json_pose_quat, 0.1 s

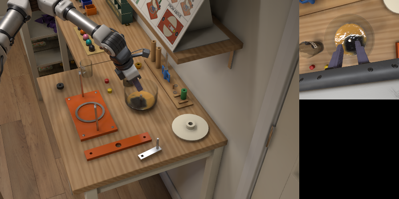R 757 -13 106, 38 1 -93, 2 -100 0, 30. Base. Camera 347 -1037 1028, 30 68 -67, 92 -40 2
{"arm": {"position": [0.757, -0.013, 0.106], "rotation": [0.002, -0.981, -0.008, -0.192], "gripper": 0.030}, "base": [0.000, 0.000, 0.000]}

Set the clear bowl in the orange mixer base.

{"arm": {"position": [0.755, -0.013, 0.088], "rotation": [0.001, -0.981, -0.008, -0.192]}}
